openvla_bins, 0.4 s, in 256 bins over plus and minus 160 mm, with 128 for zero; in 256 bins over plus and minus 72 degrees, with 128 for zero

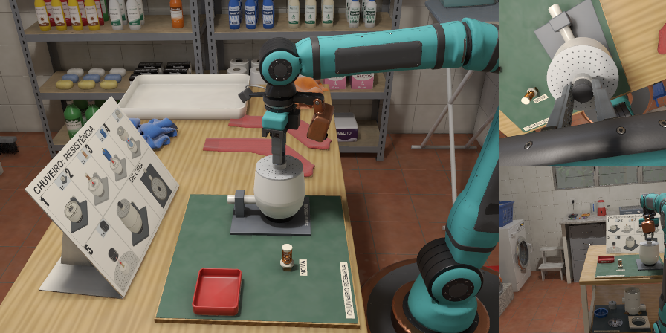R 67 -27 1207, 3 85 53, 29 -52 80, 27. Camera 805, -3 -85 -53

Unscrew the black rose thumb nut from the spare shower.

128 128 128 128 128 128 97
